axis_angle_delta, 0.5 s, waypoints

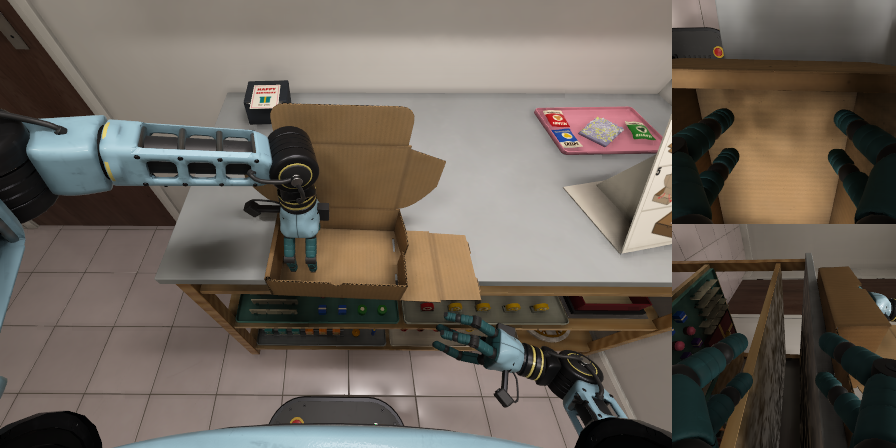R 289 -217 737, 37 93 -8, 3 8 100, 55, tips 19 -36 132, 19 35 131, -19 35 131, -19 -35 131. L 425 63 845, -1 0 -100, 100 -2 -1, 77, tips 18 47 131, 19 -47 131, -19 -47 131, -19 46 131. Base. Head 1 55. Camera 124 0 1342, 58 1 -82, 1 -100 0

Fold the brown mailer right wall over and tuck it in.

right position: 0.0 0.0 0.0; rotation: -0.91 0.40 -0.11 0.2; gripper: 5.5; thumb: 0.0 0.0 0.0; index: 0.0 0.1 0.0; middle: 0.0 0.1 0.0; ring: 0.0 -0.1 0.0
left position: 0.0 0.1 -3.6; rotation: 0.13 -0.99 -0.10 0.6; gripper: 7.7; thumb: 0.0 0.0 0.0; index: 0.0 0.0 0.0; middle: 0.0 -0.1 -0.1; ring: 0.0 0.1 0.0
